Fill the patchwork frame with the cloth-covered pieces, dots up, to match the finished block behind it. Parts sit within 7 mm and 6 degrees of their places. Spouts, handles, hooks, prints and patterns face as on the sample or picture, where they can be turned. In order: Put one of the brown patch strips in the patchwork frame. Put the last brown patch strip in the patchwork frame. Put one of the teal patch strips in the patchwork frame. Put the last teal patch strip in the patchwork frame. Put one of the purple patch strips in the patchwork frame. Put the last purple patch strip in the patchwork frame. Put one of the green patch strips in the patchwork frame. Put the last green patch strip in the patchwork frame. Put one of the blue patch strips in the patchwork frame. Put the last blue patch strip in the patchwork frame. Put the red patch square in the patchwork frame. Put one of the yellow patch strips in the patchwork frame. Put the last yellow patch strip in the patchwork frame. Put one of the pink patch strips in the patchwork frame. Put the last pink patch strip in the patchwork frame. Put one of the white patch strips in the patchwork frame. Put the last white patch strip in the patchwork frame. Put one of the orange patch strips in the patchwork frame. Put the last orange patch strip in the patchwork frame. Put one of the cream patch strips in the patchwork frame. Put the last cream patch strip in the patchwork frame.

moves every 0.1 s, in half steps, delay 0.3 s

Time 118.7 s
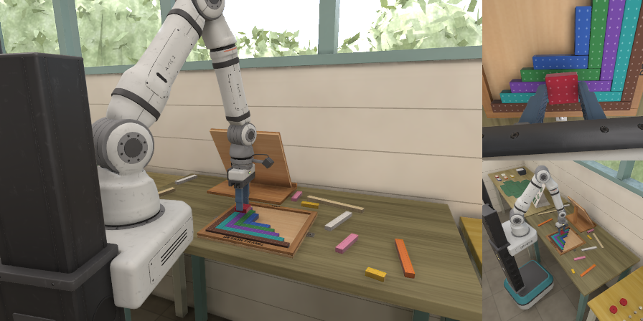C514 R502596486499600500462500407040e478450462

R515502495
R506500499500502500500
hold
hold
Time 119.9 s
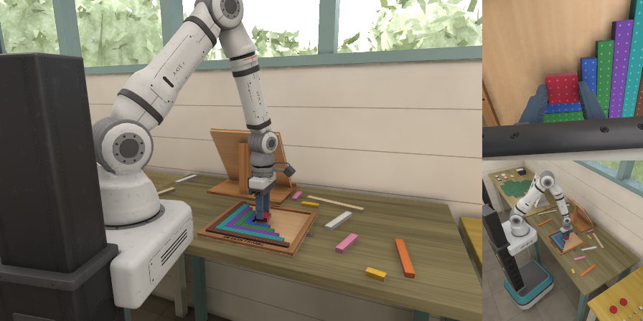C514 R515602482500600500456500410040e488456461

R489500495
R489500495
R496500500
R502500501500500500510
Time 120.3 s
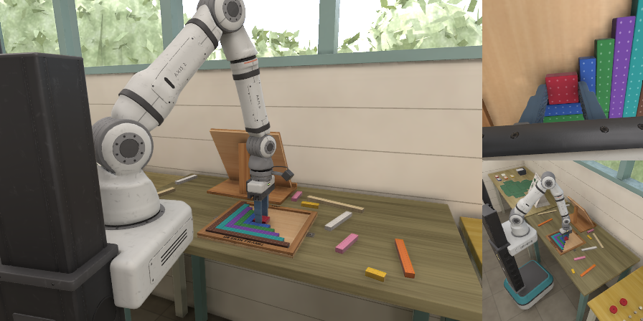C514 R514604481500600500456500410040e489457462

R502500501499500502508
hold
hold
hold
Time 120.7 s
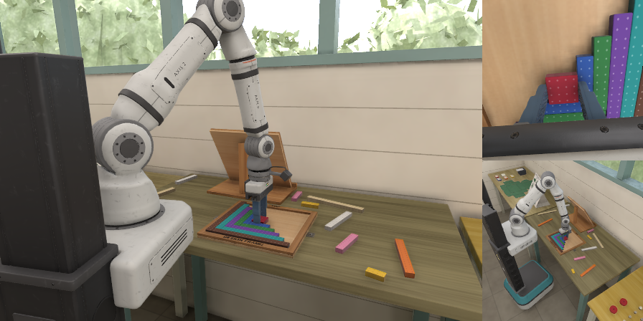C514 R513604481500600500457500410040e489457462

hold
R508480491500502500500
R517462480500504500486
R532458464501506498500
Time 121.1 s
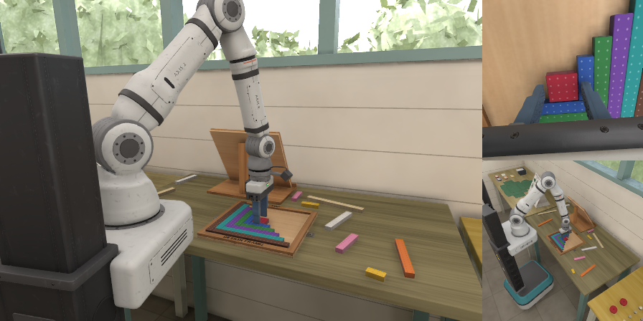C514 R513604481499600499457499410048e489457462

R546470446500506500500
R561482430500508500500
R570488419500508500500
R574494416500508500500
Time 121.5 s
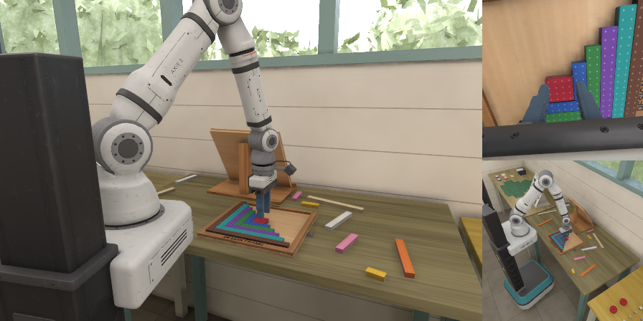C514 R515599478499600499455499411035e487453457

R574498416500506500500
R575500415498506499500
R573500414498508499500
R574500416498508499500
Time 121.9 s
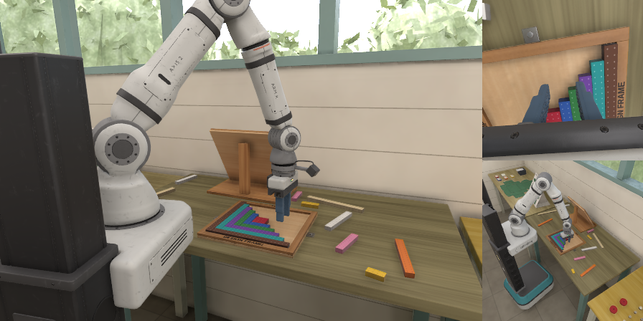C514 R528595464499600500450500413034e493453445

R574498416500508500500
R574492416500508500500
R573484414498508499500
R573482414498508499500
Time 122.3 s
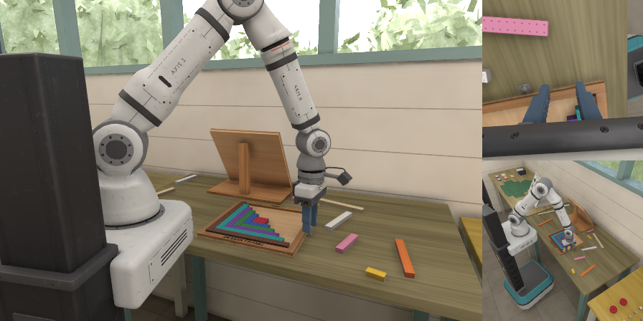C514 R546595444499600500445500416034e500456434

R571484417498508499500
R566486426500508500500
R555486438500506500500
R539490456498506499500
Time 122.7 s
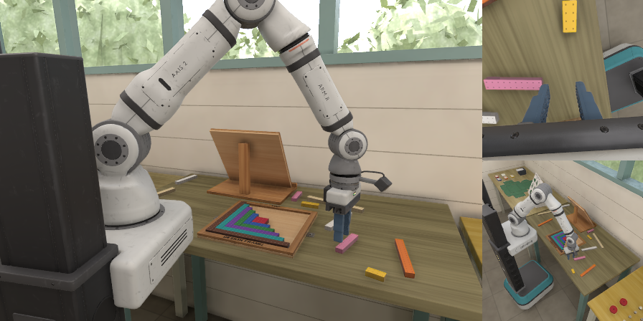C514 R561593426499600500440500420034e506460423

R523494474498504499500
R509498489
R504498498
hold
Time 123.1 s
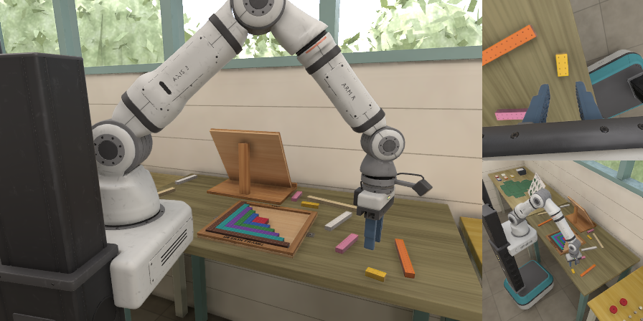C514 R572590414499600500437500422034e509464416

hold
R500518500
R500538500
R503560499
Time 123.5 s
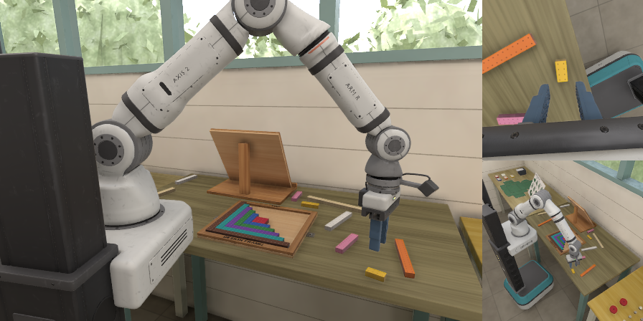C514 R574590412499600500436499423034e510464416

R504568500500498500500
R502560501
R499542502
R500522500
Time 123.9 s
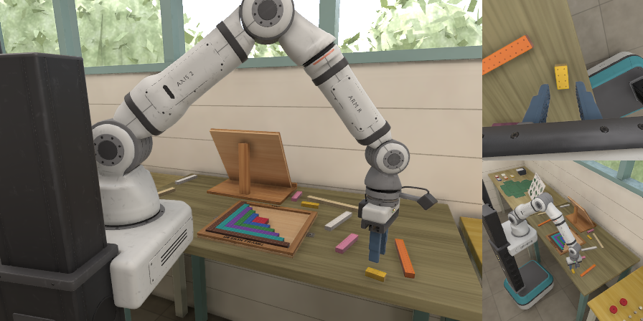C514 R574599412499600500436499423034e513468415

R500512500
hold
hold
R500500500500500500466
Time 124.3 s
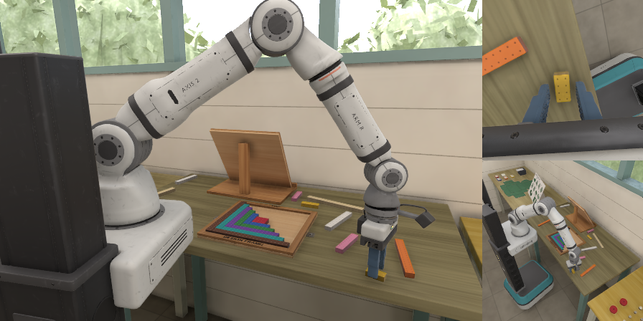C514 R574606412499600500437499423034e518474415

hold
hold
R500500500
hold
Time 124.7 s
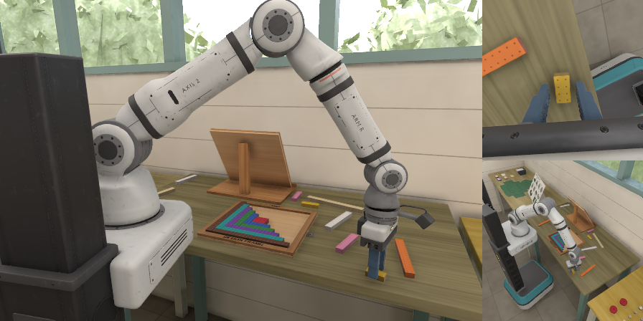C514 R575607412499600500437499423033e518475415

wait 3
R500488500
R499476502
R492466509
R484462521500496500500
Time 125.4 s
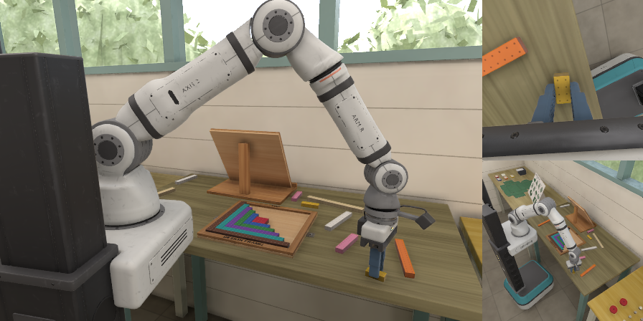C514 R575607412499600500437499423019e518475415

R470464540500494500500
R458466559500494500500
R445476576500494500500
R437482588500492500500
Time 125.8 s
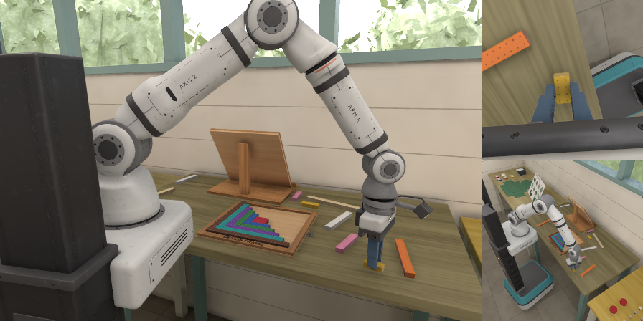C514 R573601414499600500437500422019e515470416

R431492594502492501500
R431496594502492501500
R434500593502492501500
R434500593500494500500
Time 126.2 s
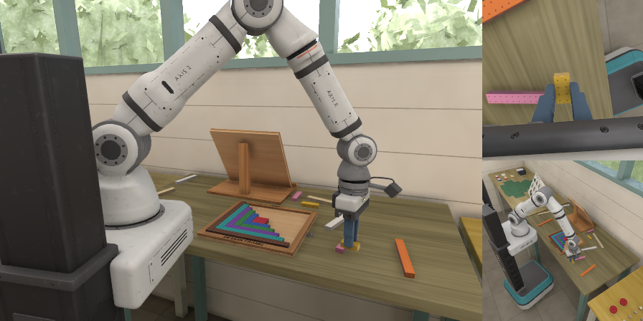C514 R562596429500600499441500419019e508462425

R431500594500494500500
R431500594502492501500
R431500594501492503500
R434502593502492501500
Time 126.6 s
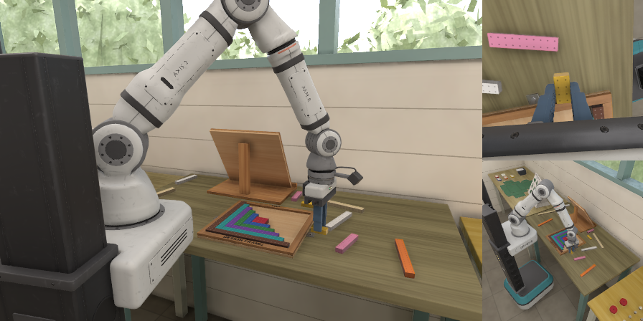C514 R548595448500600500446500416019e501457437

R433502595500494500500
R434504591500494500500
R441506583502492501500
R449508570502492501500
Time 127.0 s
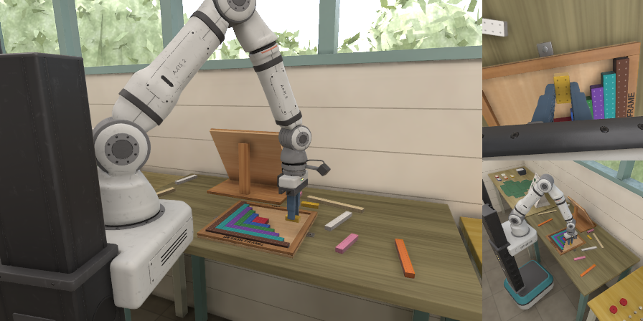C514 R534595468500600500450499413019e494455449

R465506549502494501500
R478504531502496501500
R491502514
hold
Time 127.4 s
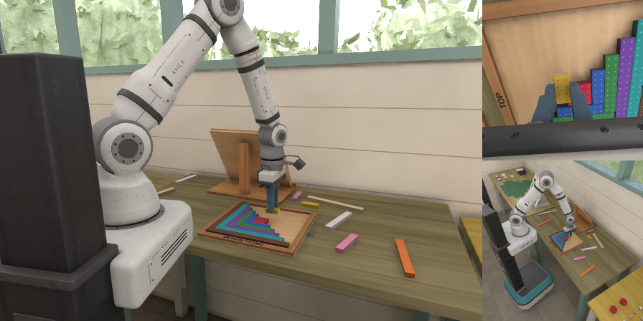C514 R522597485500600499455499411019e488455460

hold
hold
hold
R500510500
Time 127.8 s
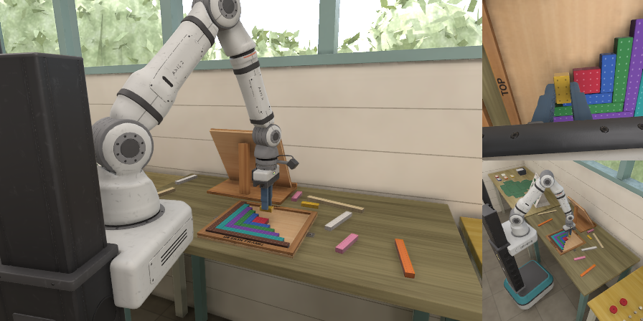C514 R519597489499600500456500410019e486455462

R498520499
R500526500
R500522500
R498518499
R497514498
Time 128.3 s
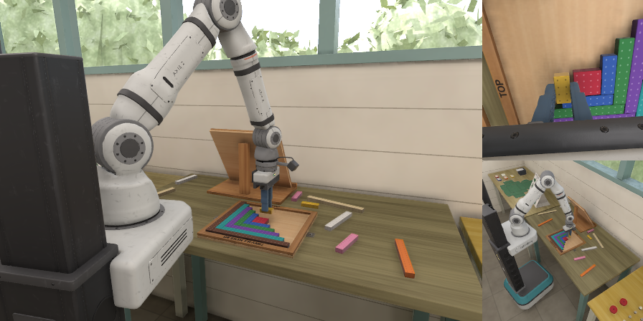C514 R519599489499600500456500410019e488457463

R492508497
R488502497
R486500496
R489500495
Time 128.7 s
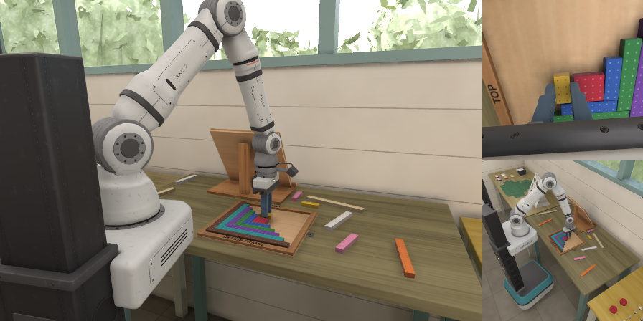C514 R518603489499600500456500410019e490459465

R498500499
R502500501500498500510
R502500501500500500508
hold
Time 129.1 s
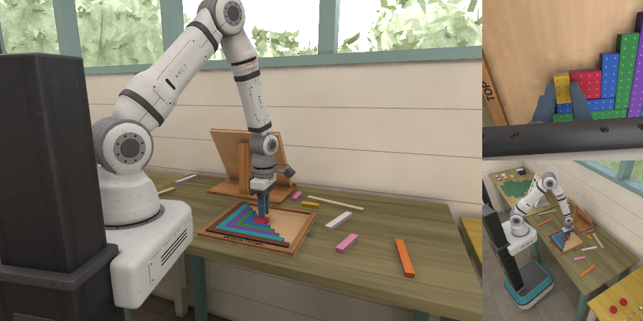C514 R516604488500600500456500410019e489459465

hold
hold
hold
R512478503
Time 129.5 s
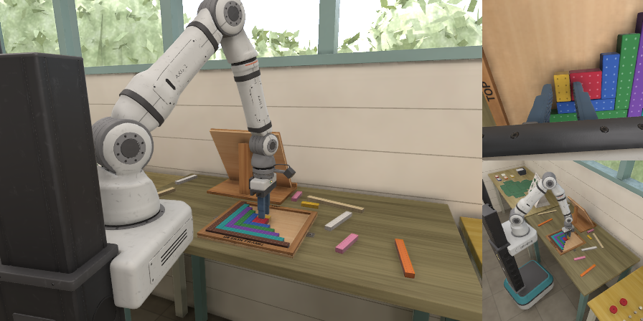C514 R517604488500600500456500410027e489459465

R525460506500500500507
R546460513
R565472520
R586482533
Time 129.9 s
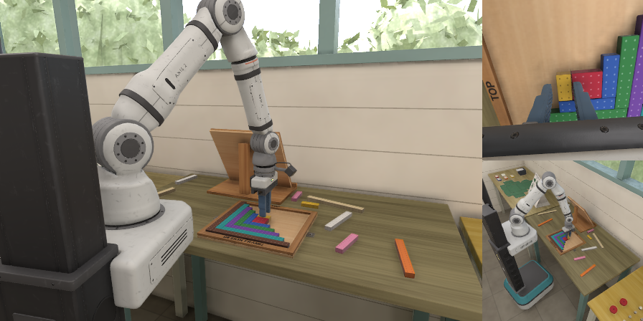C514 R518601489500600500456500410027e489458464

R594488542
R594494550
R592498556500502500500
R587500564
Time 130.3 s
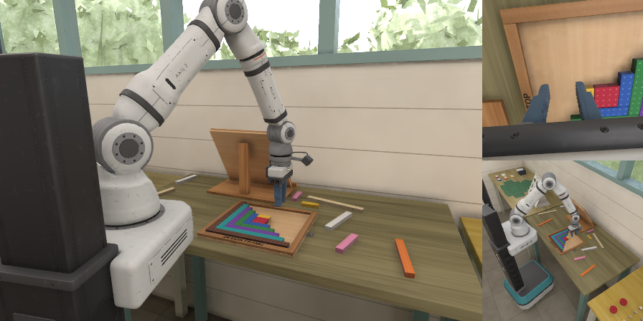C514 R533596494499600500456500410034e490459462

R581500567
R569496567
R556492561
R538490545
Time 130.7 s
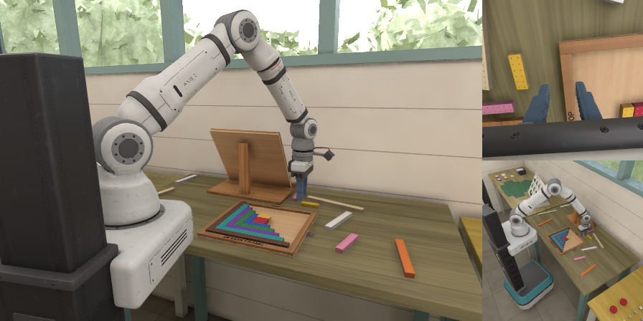C514 R552595506499600500456499410034e498469467

R522492528
R510496511
hold
R500500500
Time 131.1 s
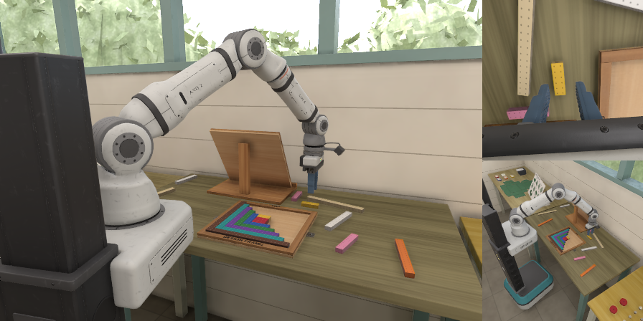C514 R562594517499600500456499410034e503479472

R500500500500502500500
hold
hold
R500512500
R500526500
